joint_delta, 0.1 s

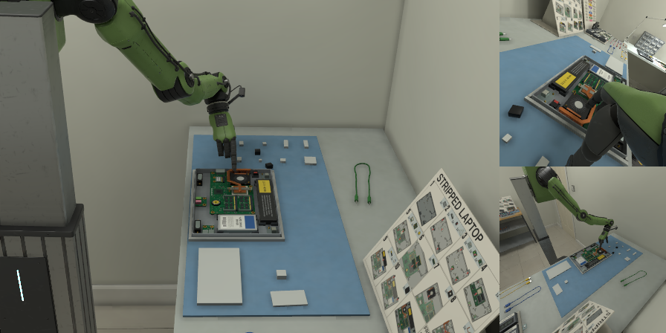R joints 26 25 44 -105 157, 378 -466 50, 0 -15 -99, -99 -13 2, 72, tips 15 -12 123, 15 105 124, 6 43 74, -10 40 66. Torso joints 868. Base. Camera -1301 -469 978, 87 -3 -49, -1 -100 4

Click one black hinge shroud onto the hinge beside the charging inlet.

R496501506497500501t500500500i500500500m499500500r500500500 B551501512
